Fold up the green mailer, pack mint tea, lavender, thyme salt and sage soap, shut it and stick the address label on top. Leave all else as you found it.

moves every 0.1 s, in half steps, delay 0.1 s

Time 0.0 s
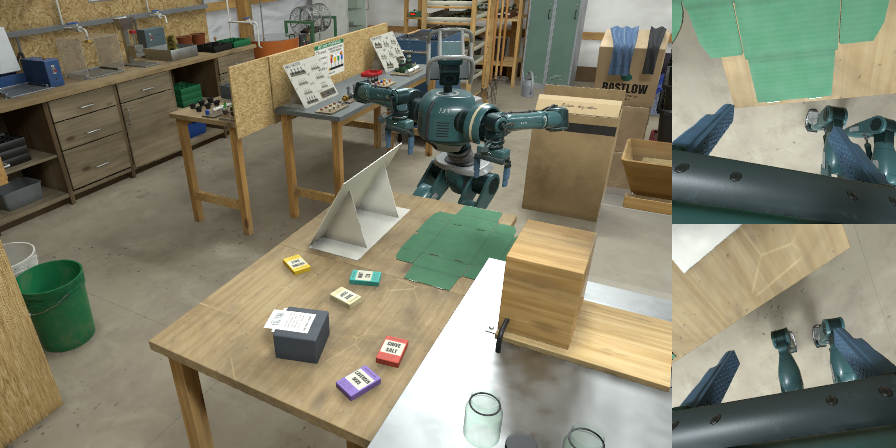C527 R555684756500600500436500577110e524639823 L632695691501600500436500577110e698648726

hold
B500501501
B500504502
B500508505
B501513507
B501517510
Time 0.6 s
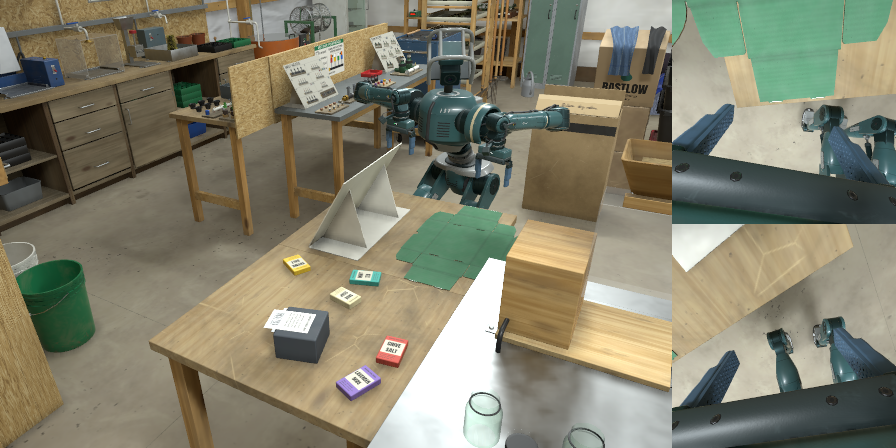C527 R557684754500600500436500577110e525639821 L634695690501600500436501577110e699648725

B501521512
B501524514
B501527516
B501530518
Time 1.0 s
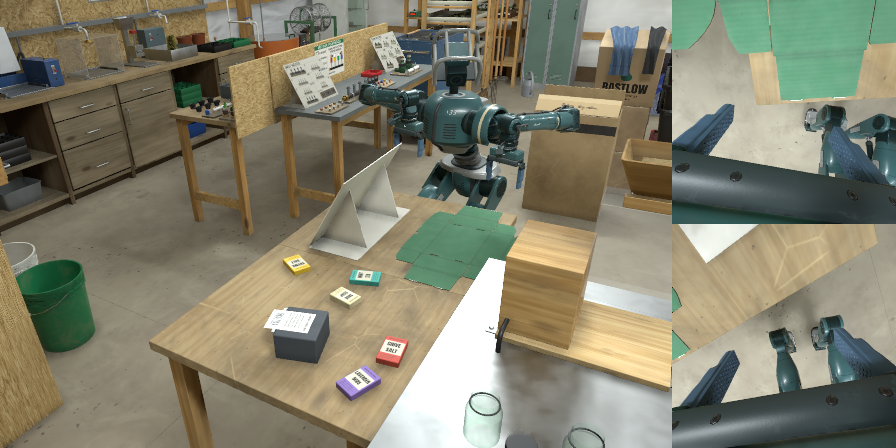C527 R565684746500600500433500575110e531639811 L644695684501600500433501575110e708648721

B501533519
B501535521
B501537522
B502539523
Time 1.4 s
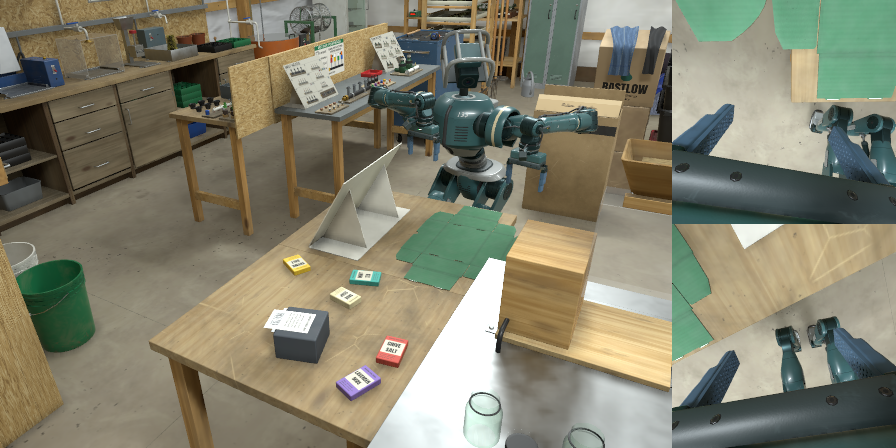C527 R578684732500600500429500571110e541639796 L660695675501600500429500571110e723648715

B502540523
B501540523
B501540523
B501539523
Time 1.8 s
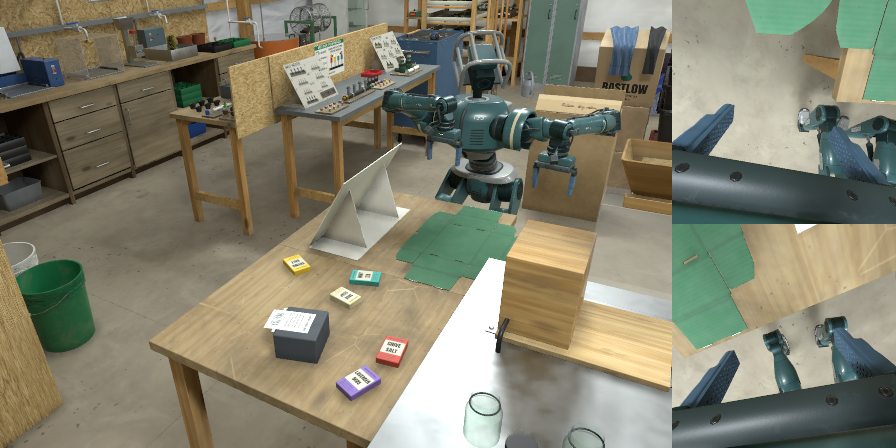C527 R595684716500600500425500566110e554639777 L681695664501600500425500566110e741648709

B501539523
B501537522
B501536521
B502533520
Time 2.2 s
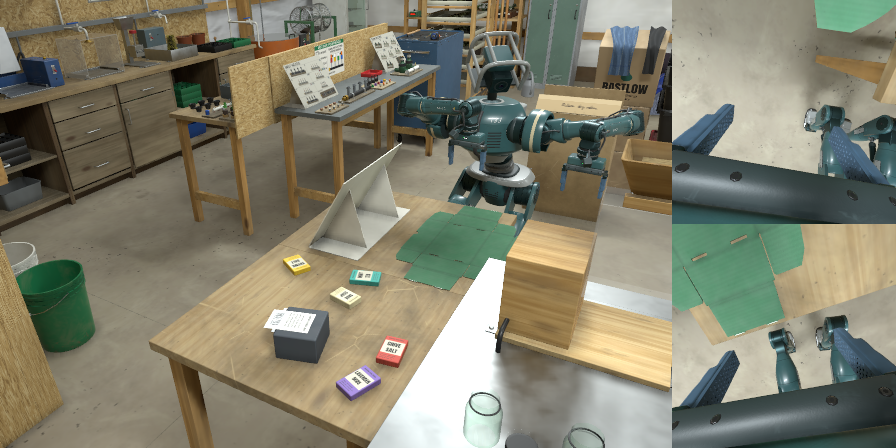C527 R613684702500600500421500561110e568639760 L702695656501600500421500561110e759648705

B502531518
B501528516
B500525514
B501521513
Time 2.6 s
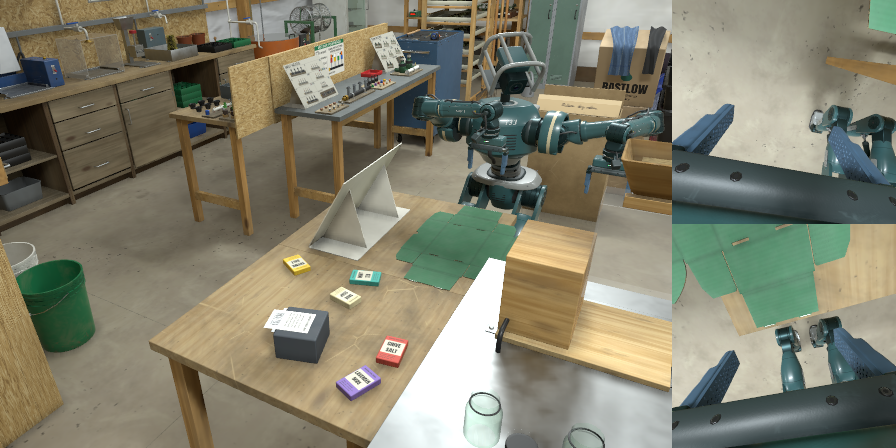C527 R628684691500600500417500556110e580639747 L720695650501600500417500556110e774648702

B501517511
B501513508
B500509505
B500505503
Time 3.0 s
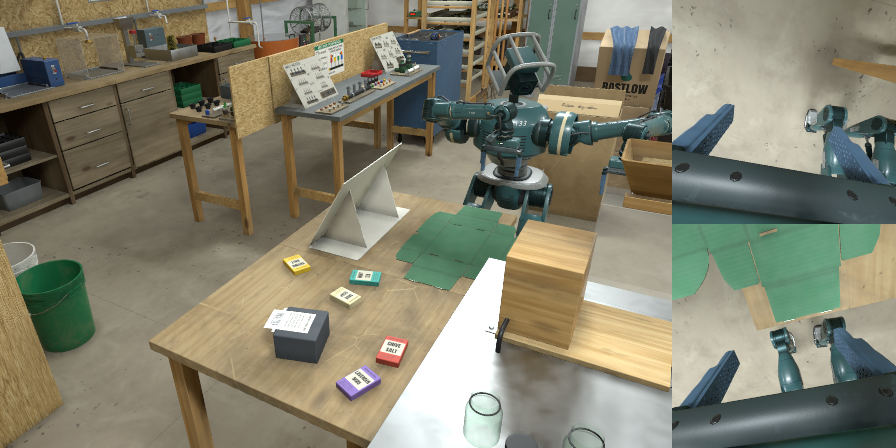C527 R638684686500600500416500554110e587639740 L730695647501600500416500554110e782648701

hold
hold
hold
E492501
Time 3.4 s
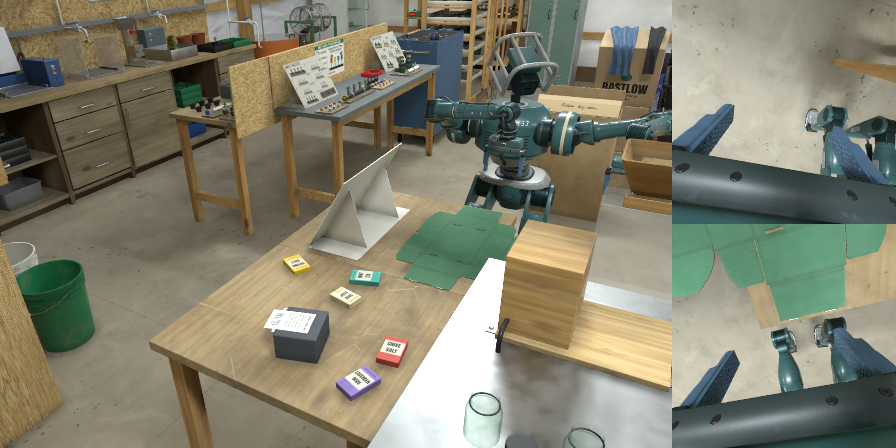C527 R639684685500600500415500553110e589639739 L732695647501600500415500553110e784648701

E468502
E434505
E402507
E385508
